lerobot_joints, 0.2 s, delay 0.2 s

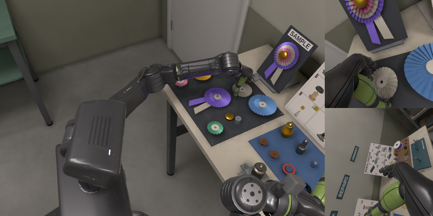R joints 135 51 -87 113 -124 94 -9, 511 -245 420, 95 31 -5, 28 -91 -31, 96, tips 15 -12 123, 21 106 124, 4 106 125, -13 107 122, -28 104 102. L joints 78 44 -61 66 47 -77 51, 662 391 13, 5 -6 -100, -85 -53 -1, 55, tips 15 2 124, 15 -94 125, 6 -44 72, -10 -41 64, -21 -39 58. Torso joints 223. Base. Camera 100 -394 965, 17 62 -77, 96 -27 -1
{"right_j1.pos": 134.6, "right_j2.pos": 51.2, "right_j3.pos": -86.9, "right_j4.pos": 112.6, "right_j5.pos": -124.3, "right_j6.pos": 93.6, "right_j7.pos": -8.7, "right_grip.pos": 100, "right_thumb_x.pos": 14.9, "right_thumb_y.pos": -12.0, "right_thumb_z.pos": 123.1, "right_index_x.pos": 21.1, "right_index_y.pos": 105.6, "right_index_z.pos": 124.2, "right_middle_x.pos": 3.9, "right_middle_y.pos": 106.3, "right_middle_z.pos": 125.3, "right_ring_x.pos": -12.6, "right_ring_y.pos": 106.7, "right_ring_z.pos": 121.6, "right_little_x.pos": -28.2, "right_little_y.pos": 104.3, "right_little_z.pos": 102.2, "left_j1.pos": 78.2, "left_j2.pos": 43.9, "left_j3.pos": -61.3, "left_j4.pos": 65.8, "left_j5.pos": 47.3, "left_j6.pos": -77.0, "left_j7.pos": 50.8, "left_grip.pos": 58, "left_thumb_x.pos": 14.6, "left_thumb_y.pos": 1.6, "left_thumb_z.pos": 123.8, "left_index_x.pos": 15.3, "left_index_y.pos": -93.7, "left_index_z.pos": 125.3, "left_middle_x.pos": 6.0, "left_middle_y.pos": -43.7, "left_middle_z.pos": 72.4, "left_ring_x.pos": -10.1, "left_ring_y.pos": -40.8, "left_ring_z.pos": 64.1, "left_little_x.pos": -21.1, "left_little_y.pos": -39.1, "left_little_z.pos": 58.2, "t1.pos": 223.2, "forward.pos": 0.0, "left.pos": 0.0, "turn_left.pos": 0.0}

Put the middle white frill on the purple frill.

{"right_j1.pos": 134.7, "right_j2.pos": 51.3, "right_j3.pos": -86.9, "right_j4.pos": 112.7, "right_j5.pos": -124.3, "right_j6.pos": 93.7, "right_j7.pos": -8.7, "right_grip.pos": 100, "right_thumb_x.pos": 14.9, "right_thumb_y.pos": -12.0, "right_thumb_z.pos": 123.1, "right_index_x.pos": 21.1, "right_index_y.pos": 105.6, "right_index_z.pos": 124.3, "right_middle_x.pos": 3.9, "right_middle_y.pos": 106.3, "right_middle_z.pos": 125.3, "right_ring_x.pos": -12.6, "right_ring_y.pos": 106.7, "right_ring_z.pos": 121.6, "right_little_x.pos": -28.2, "right_little_y.pos": 104.3, "right_little_z.pos": 102.2, "left_j1.pos": 79.9, "left_j2.pos": 43.6, "left_j3.pos": -60.8, "left_j4.pos": 65.4, "left_j5.pos": 47.5, "left_j6.pos": -78.6, "left_j7.pos": 49.8, "left_grip.pos": 53, "left_thumb_x.pos": 15.5, "left_thumb_y.pos": -2.4, "left_thumb_z.pos": 124.9, "left_index_x.pos": 15.3, "left_index_y.pos": -92.1, "left_index_z.pos": 125.4, "left_middle_x.pos": 6.0, "left_middle_y.pos": -43.6, "left_middle_z.pos": 72.3, "left_ring_x.pos": -10.1, "left_ring_y.pos": -40.9, "left_ring_z.pos": 64.0, "left_little_x.pos": -21.4, "left_little_y.pos": -39.1, "left_little_z.pos": 58.7, "t1.pos": 223.2, "forward.pos": -0.2, "left.pos": -0.1, "turn_left.pos": 0.0}
